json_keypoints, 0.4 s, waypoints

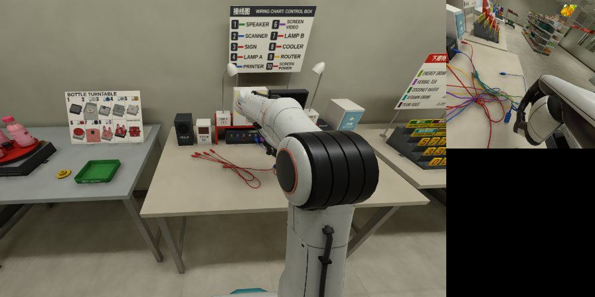R 596 -115 138, 16 -9 -98, -49 -87 0, 0, tips 24 58 155, 27 73 157, 9 64 89, -15 61 79, -31 59 72. Base. Head -3 37. Camera 28 152 622, 80 -4 -60, -5 -100 0
{"arm": {"points": [577.4, -104.2, 255.9, 601.3, -106.5, 137.9, 591.4, -123.9, 137.9], "thumb": [24.3, 57.6, 154.6], "index": [26.8, 73.1, 156.6], "middle": [9.5, 64.4, 88.7], "ring": [-14.6, 61.1, 79.3], "little": [-31.2, 59.4, 72.3]}, "base": [0.0, 0.0, 0.000], "head": [-0.051, 0.644]}

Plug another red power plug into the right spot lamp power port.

{"arm": {"points": [576.8, -65.7, 241.4, 598.3, -66.3, 122.9, 588.5, -83.7, 122.9], "thumb": [26.6, 69.6, 148.0], "index": [29.0, 61.4, 150.4], "middle": [9.4, 63.8, 88.9], "ring": [-14.6, 61.2, 79.1], "little": [-30.2, 58.9, 72.8]}, "base": [0.2, 0.0, 0.000], "head": [-0.051, 0.649]}
